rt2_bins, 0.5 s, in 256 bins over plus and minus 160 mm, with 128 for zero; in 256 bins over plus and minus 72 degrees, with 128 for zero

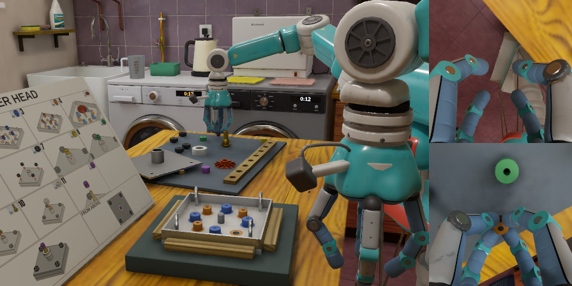R 310 -676 38, 1 1 -100, -43 -90 -1, 9, tips 0 -11 122, 12 0 121, 0 12 121, -11 0 121. L 379 301 146, 1 0 -100, 88 -47 1, 38, tips 0 25 123, 25 0 123, 0 -26 123, -25 0 123. Base. Camera 606 666 383, -20 -94 -27, -98 21 -1

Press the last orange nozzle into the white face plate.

0 134 164 183 128 128 128 255 128 128 128 128 128 129 128 129 129 128 128 129 128 128 128 128 128 128 178 128 128 128 128 128 128 128 128 128 128 128 128 128 128 128
